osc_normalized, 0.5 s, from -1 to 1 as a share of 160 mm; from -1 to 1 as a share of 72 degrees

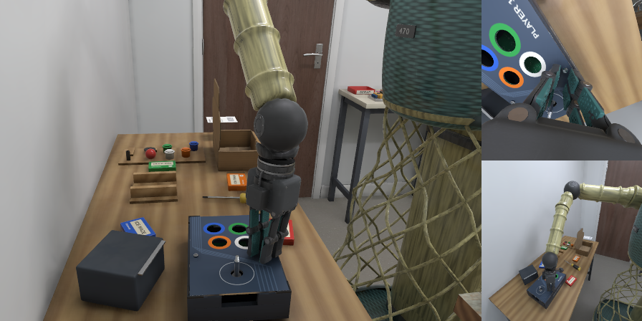R 635 218 83, 7 3 -100, -43 90 -1, 18. Base. Camera 894 747 495, -33 -86 -38, -94 35 3

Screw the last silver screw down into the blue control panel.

[-0.078, 0.053, -0.003, -0.003, 0.001, 0.727, 0.69, 0.000, 0.000, 0.000]
